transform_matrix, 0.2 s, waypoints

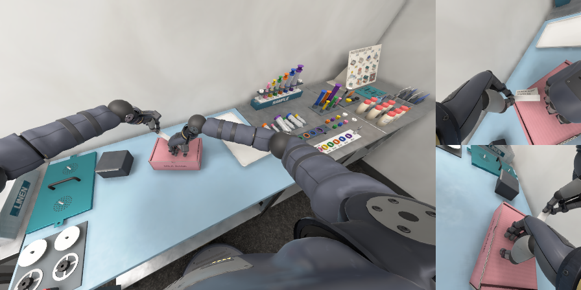R 575 8 952, 1 0 -100, 51 86 0, 27, tips 15 26 124, 21 68 125, 4 68 125, -12 67 122, -28 69 109. L 682 80 1034, 4 -2 -100, -91 41 -4, 0, tips 16 -40 124, 19 -50 125, 7 -45 62, -10 -43 56, -22 -42 51. Base. Head -19 50. Camera 119 -26 1508, 61 -21 -76, -33 -94 0
right matrix: -0.861 0.509 0.012 0.575 0.509 0.861 -0.003 0.008 -0.012 0.003 -1.000 0.952; gripper: 0.027; thumb: 0.015 0.026 0.124; index: 0.021 0.068 0.125; middle: 0.004 0.068 0.125; ring: -0.012 0.067 0.122; little: -0.028 0.069 0.109
left matrix: -0.409 -0.912 0.039 0.682 -0.912 0.409 -0.020 0.080 0.003 -0.044 -0.999 1.034; gripper: 0.000; thumb: 0.016 -0.040 0.124; index: 0.019 -0.050 0.125; middle: 0.007 -0.045 0.062; ring: -0.010 -0.043 0.056; little: -0.022 -0.042 0.051
base: 0.000 0.000 0.000
head: -0.335 0.866

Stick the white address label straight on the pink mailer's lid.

right matrix: -0.860 0.510 -0.017 0.572 0.510 0.860 -0.025 0.004 0.002 -0.030 -1.000 0.934; gripper: 0.028; thumb: 0.016 0.028 0.124; index: 0.021 0.068 0.126; middle: 0.004 0.072 0.128
left matrix: -0.409 -0.912 0.036 0.685 -0.912 0.409 -0.020 0.080 0.004 -0.041 -0.999 1.033; gripper: 0.001; thumb: 0.022 -0.052 0.120; index: 0.019 -0.040 0.121; ring: -0.011 -0.043 0.056; little: -0.021 -0.042 0.050
head: -0.333 0.866
